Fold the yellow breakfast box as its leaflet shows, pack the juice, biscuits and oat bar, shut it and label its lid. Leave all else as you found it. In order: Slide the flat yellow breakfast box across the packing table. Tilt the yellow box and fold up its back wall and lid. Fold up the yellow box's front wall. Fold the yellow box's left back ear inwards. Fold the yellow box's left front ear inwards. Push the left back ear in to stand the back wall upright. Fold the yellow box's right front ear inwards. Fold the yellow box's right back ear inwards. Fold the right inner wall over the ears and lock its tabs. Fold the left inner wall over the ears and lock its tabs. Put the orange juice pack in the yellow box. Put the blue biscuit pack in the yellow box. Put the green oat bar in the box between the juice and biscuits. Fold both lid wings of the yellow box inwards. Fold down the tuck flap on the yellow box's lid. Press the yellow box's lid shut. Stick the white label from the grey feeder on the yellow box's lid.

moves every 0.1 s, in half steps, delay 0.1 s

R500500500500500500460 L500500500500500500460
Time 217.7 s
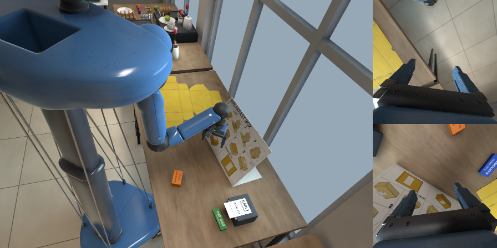C547 R560752451500600500409500542094e490716419 L408753587500600500409500541094e394702509

R506498508500500497460 L510498510504500499460
R515498524503500493460 L526494528512502496460
R523496535504500492460 L541490547520504490460
R527496540506500491460 L555488559526504488460
R519496533504500492460 L556484560526504488460
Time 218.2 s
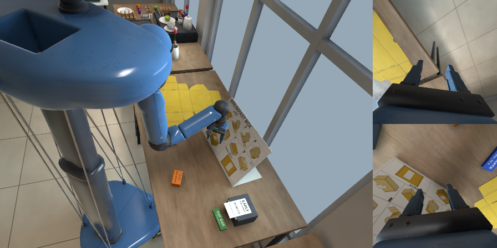C547 R563751456505600502409504542054e492716420 L415752595505599511410500543051e395701510

R511498522504500495460 L550482552523504488460
R505498511502500496460 L539484536519502491470
R501498502502500499460 L522490521511502495500
R499498498500500500460 L509494509
R499498498500500500466 L502496503502500499500
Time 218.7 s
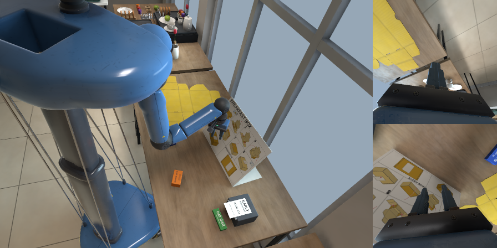C547 R566751460509600504409506542027e493715421 L426749605513596527411499546000e398699512

hold
L500500500
hold
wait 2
B500503497
B500509493
